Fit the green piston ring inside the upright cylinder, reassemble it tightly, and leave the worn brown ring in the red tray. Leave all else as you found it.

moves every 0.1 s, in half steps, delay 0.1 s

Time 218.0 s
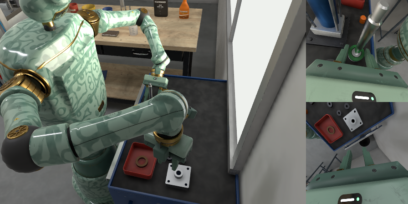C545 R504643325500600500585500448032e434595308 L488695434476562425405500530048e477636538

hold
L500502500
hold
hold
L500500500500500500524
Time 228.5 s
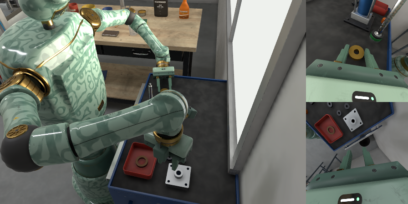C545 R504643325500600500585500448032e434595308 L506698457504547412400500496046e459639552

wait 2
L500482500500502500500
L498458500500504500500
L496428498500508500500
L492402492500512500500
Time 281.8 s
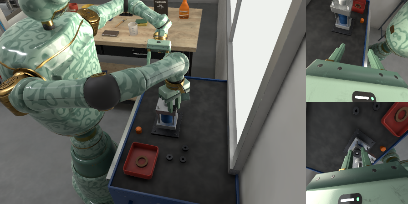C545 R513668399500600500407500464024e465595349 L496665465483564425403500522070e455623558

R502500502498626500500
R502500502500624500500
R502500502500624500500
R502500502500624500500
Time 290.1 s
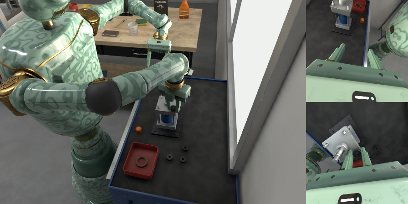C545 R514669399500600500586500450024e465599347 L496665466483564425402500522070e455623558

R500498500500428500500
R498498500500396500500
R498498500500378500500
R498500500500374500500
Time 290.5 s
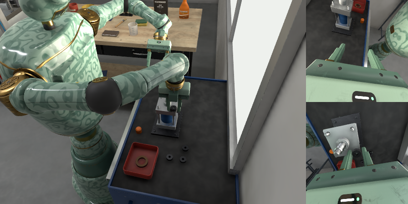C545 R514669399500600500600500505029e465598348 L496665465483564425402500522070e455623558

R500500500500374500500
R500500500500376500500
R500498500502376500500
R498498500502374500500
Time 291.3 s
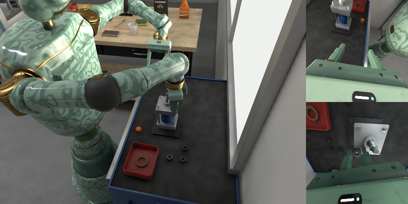C545 R514669399500600500472500596029e465596349 L496665465483564425402500522070e455623558

R500498500500376500500
R498498500500374500500
R498500500502374500500
R500500500502376500500
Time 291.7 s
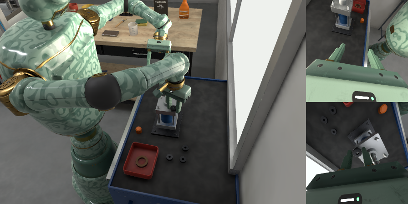C545 R514669399500600500408500538029e465596349 L496665465483564425402500522070e455623558

R500500500502374500500
R500498500500376500500
R498498500500376500500
R498500500500376500500
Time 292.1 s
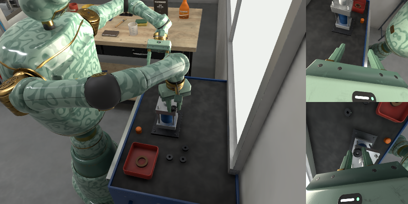C545 R514669399500600500413500451029e465595349 L496665465483564425402500522070e455623558

R500500500502376500500
R500500500502386500485
R498498500500440500500
R498500502500504500500
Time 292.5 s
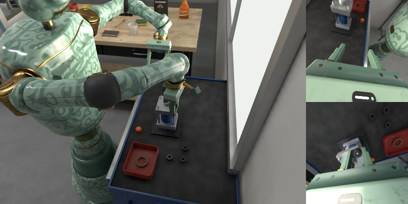C545 R514669399500600500476500403025e465595349 L496665465483564425402500522070e455623558

R498500500500566500500
R498500502500604500500
R498500502500622500500
R500500502498624500500
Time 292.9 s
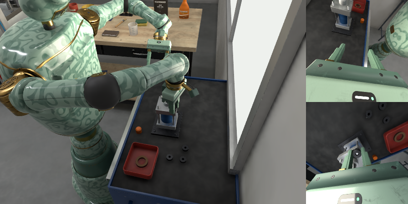C545 R514669399500600500431500427025e465595349 L496665465483564425403500522070e455623558

R500500502498626500500
R500500502500626500500e500494504
R500500504500626500500
R502500504500626500500
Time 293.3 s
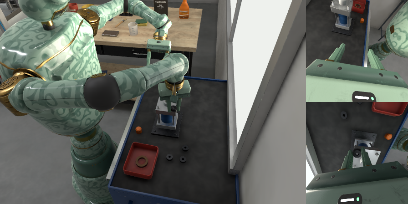C545 R513669399500600500400500508025e465595349 L496665465483564425403500522070e455623558

R502500504500624500500
R502500504500626500500
R504500502500626500500
R504500502500626500500
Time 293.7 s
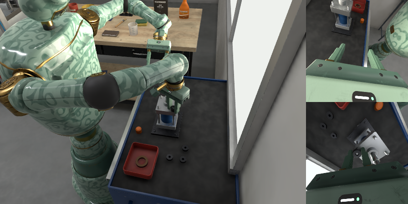C545 R513669399500600500445500583025e465595349 L496665465483564425402500522070e455623558

R504500502498624500500
R504500502498624500500
R504500500498626500500
R504500500498626498500
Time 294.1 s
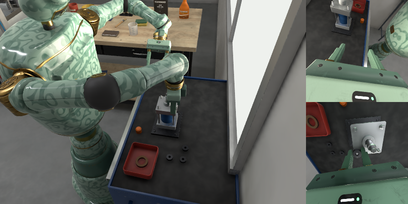C545 R513669399499600500530500595025e465596348 L496665465483564425402500522070e455623558

R504500500498626500500
R504500498498624500500
R502500498498626500500
R502500498498626500500
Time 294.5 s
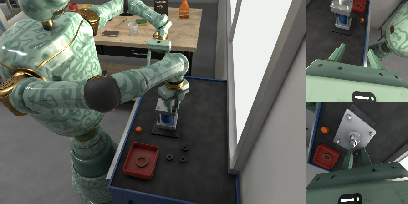C545 R513669399500600501593500536025e465597348 L496665466483564425402500522070e455623558

R502500498498626500500
R500500498498616500500
R500500498500574502500
R500500498500530500500
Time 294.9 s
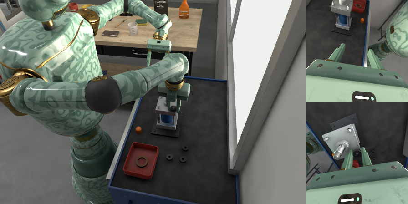C545 R514669399500600500589500454025e465598348 L496665466483564425402500522070e455623558

hold
hold
R498498498500484500510
R498498498500464500505
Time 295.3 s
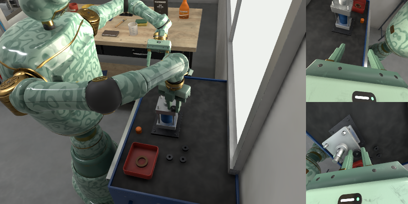C545 R514669399500600500586500449025e465598348 L496665466483564425402500522070e455623558

R500500500500432500500
R500500500500404500500
R500500500500390500500
R498498500500388500500
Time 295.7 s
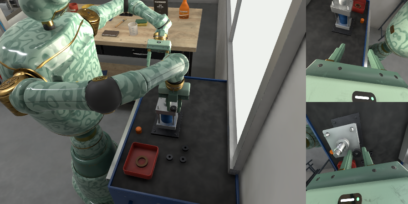C545 R514669399500600500600500501030e465597348 L496665465483564425402500522070e455623558

R498498500500388500500
R498498500500386500500
R500500500502386500500
R500500500502386500500
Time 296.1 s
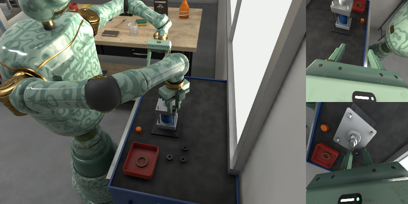C545 R513669399500600500568500573030e465596348 L496665465483564425402500522070e455623558

R500500500500386500500
R500498500500388500500
R500498500500388500500
R498498500502388500500
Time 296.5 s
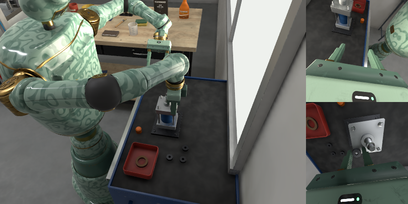C545 R514669399500600500493500600030e465596349 L496665465483564425402500522070e455623558

R498500500502386500500
R500500498502388500500
R500500500500388498500
R500498500500388498500
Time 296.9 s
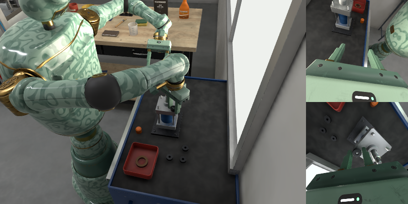C545 R514669399500600500423500564030e465596349 L496665465483564425402500522070e455623558

R498498500500386500500
R498498500500398502485
R498500500500448500500
R502500500500506500500
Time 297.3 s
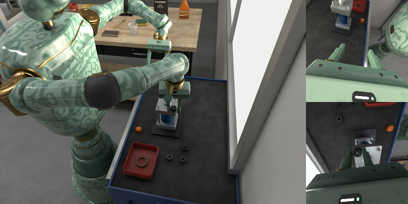C545 R513669399500600500400500495024e465595349 L496665465483564425402500522070e455623558

R502500500500562500500
R502500500500596498500
R502500500500610498500
R500500500500614498500
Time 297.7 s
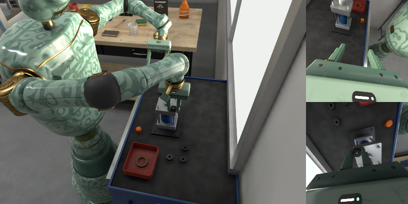C545 R513669399500600500409500541024e465596349 L496665465483564425402500522070e455623558

R500500500498614500500
R500500500498614500500
R500500500498612500500
R500500500498614500500
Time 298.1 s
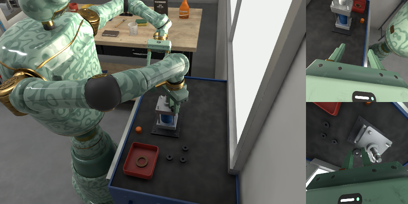C545 R513669399500600500467499594024e465596348 L496665465483564425402500522070e455623558

R500500500498614500500
R500500500498614500500
R500500500498614500500e500498502
R500500502498614500500
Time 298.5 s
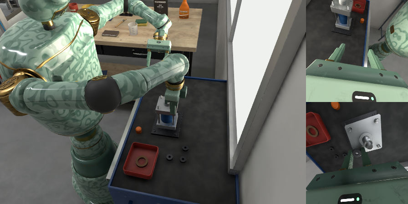C545 R513669399500600501547499588024e465597348 L496665465483564425402500522070e455623558

R500500502498612500500
R500500502498612500500
R500500502498614502500
R500500502500614502500
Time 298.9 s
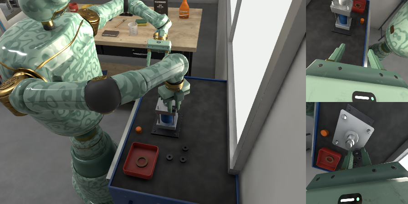C545 R513669399501600500596499528024e465597348 L496665465483564425403500522070e455623558

R500500502500614500500
R500500502500604500500
R500500502500568500500
hold
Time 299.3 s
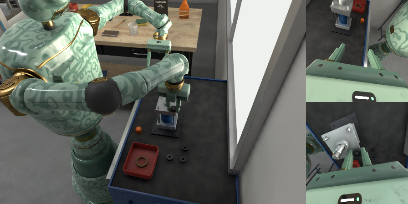C545 R513669399500600500588500453024e465598347 L496665465483564425402500522070e455623558

hold
hold
R500500502500500500510
R500500502500500500506
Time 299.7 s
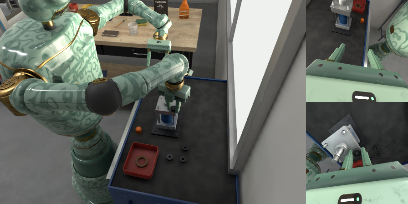C545 R513669399500600500586500448027e465598347 L496665465483564425402500522070e455623558

hold
R500498500500498500500
hold
hold
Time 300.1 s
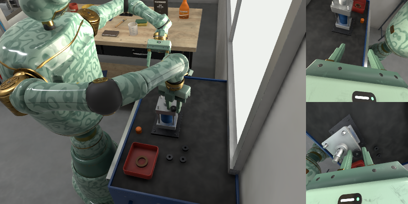C545 R514669399500600500586500449030e465598348 L496665465483564425402500522070e455623558

hold
R498482500500494500500
R500464498500482500500
R505456488500454500500
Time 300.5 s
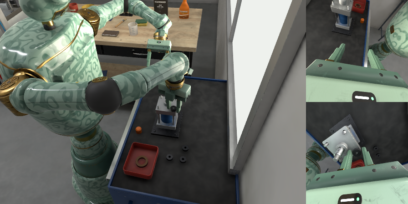C545 R514666399500600500589500454030e465596347 L496665465483564425402500522070e455623558

R507466476500426500500
R514496463500404500500
R518528453500390500510
R521550449500384500500
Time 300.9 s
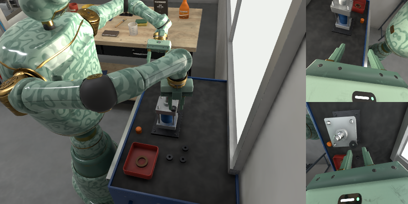C545 R516664392500600500599500516038e463595345 L496665465483564425402500522070e455623558

R519556451500382500500
R516558455502380500500
R516560455502378500500
R516560457500380498500
